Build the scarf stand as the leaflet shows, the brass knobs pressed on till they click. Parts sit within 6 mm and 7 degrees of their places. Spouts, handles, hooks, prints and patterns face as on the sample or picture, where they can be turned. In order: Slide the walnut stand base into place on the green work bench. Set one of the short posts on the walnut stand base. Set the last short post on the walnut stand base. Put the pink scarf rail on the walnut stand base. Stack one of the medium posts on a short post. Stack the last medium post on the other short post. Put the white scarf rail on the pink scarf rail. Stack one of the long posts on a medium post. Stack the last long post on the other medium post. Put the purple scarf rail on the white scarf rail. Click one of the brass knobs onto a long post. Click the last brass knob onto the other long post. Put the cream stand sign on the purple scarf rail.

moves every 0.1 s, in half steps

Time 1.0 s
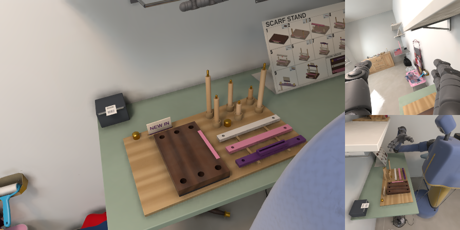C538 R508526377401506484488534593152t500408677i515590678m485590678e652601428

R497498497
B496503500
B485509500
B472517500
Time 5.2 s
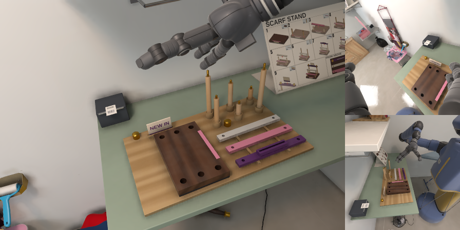C538 R495557361420557518546541579152t500381656i515618660m485618660e647545400

R499548523493522469500e489370478
R495548526493522469500e478378477
R495548525491522469500e469382474
R497550524491522471500e462390470
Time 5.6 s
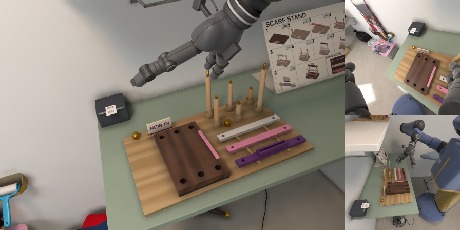C538 R495567367436573524564534568152t500381656i515618660m485618660e642518395

R497550524493522471500e452392466
R496548522493522469500e441394466
R495548525493522469500e432400462
R495548526493522471500e426414462
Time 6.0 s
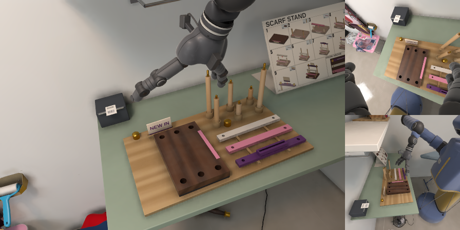C538 R495581374461587528583520552152t500381656i515618660m485618660e629494387

R495548525491520471500e420434470
R496546522492520473500e418444471
R496540520495518476500e424462477
R496532516496514480500e435472480
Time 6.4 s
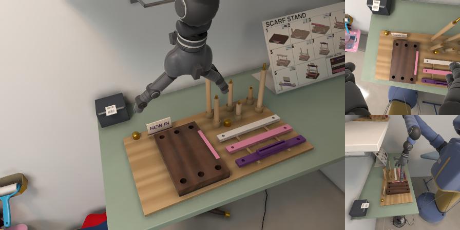C538 R495591379483595527592506538152t500381656i515618660m485618660e611482381

R498520509496508487500e457476482
R499510504498506492500e473480485
R500504500e487490491
Re496500499
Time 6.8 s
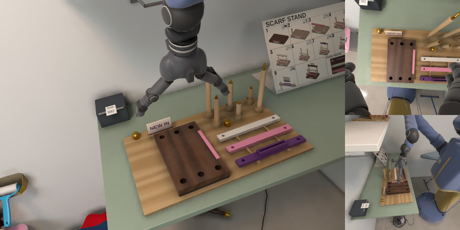C538 R495595381491596525594500533152t500381656i515618660m485618660e604477377

R497498497
hold
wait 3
R496496495
hold
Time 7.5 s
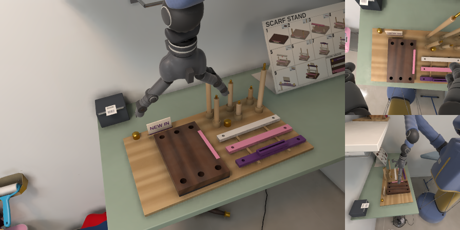C538 R495595381490596525594500533152t500381656i515618660m485618660e604477377

hold
hold
R499500498
R499510498e501514502
R499522496e499528502
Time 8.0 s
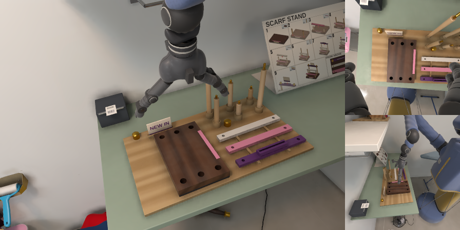C538 R495596381490596525594500533152t500381656i515618660m485618660e604477377

R499536496e499540504
R498546499e498546507
R498542499e497546505
R499536498e501542502
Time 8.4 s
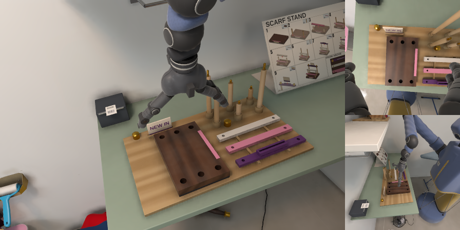C538 R495605381491596525594500533152t500381656i515618660m485618660e603486378

R499534496e501542502
R499536496e501544504
R499536498e501542502
R499536498e501542502
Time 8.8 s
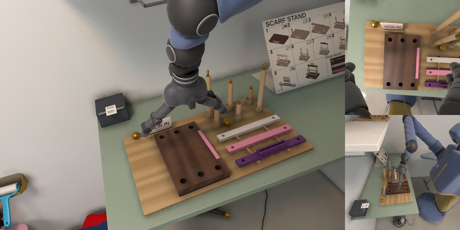C538 R495614381491596525594500533152t500381656i515618660m485618660e603495378

R499536498e501542502
R499534498e501542502
R498536499e501542502
R497538497e499544502
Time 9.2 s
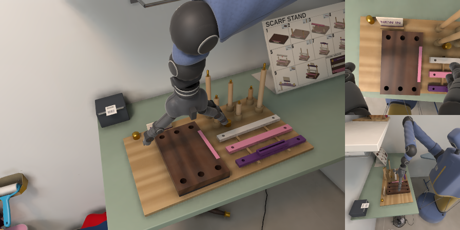C538 R495622381491596525594500533152t500381656i515618660m485618660e603503378

R499536496e501544502
R499532498e502542501
R499522498e503536497
R499510498e501520498
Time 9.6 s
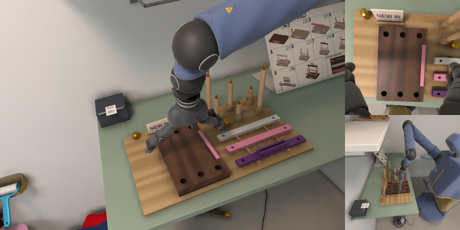C538 R495630381491596525594500533152t500381656i515618660m485618660e604511377

Re501508502
hold
hold
hold
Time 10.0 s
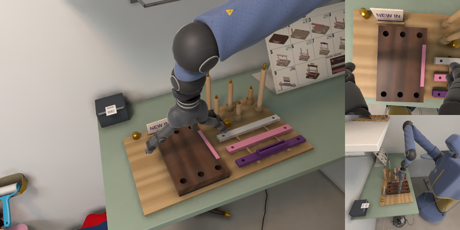C538 R495630381491596525594500533152t500381656i515618660m485618660e604512377

R497506497502498499500t500504504i500497502m500497502
R494514495t500512511i500488508m500488508
R494522494t500514511i500487508m500487508
R496524495500498500500t500515511i500489507m500489507
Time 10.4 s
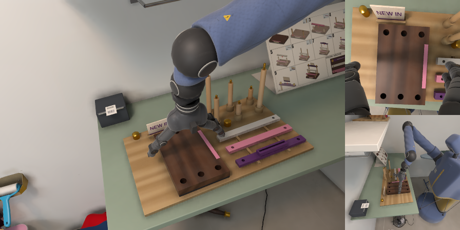C538 R494633380491596526594500534152t500390665i515609666m485609666e602513378

R497522497t500508505i500493505m500493505
R498518499t500505503
R499516496t500502501i500495503m500495503
R499516496t500501500i500498501m500498501
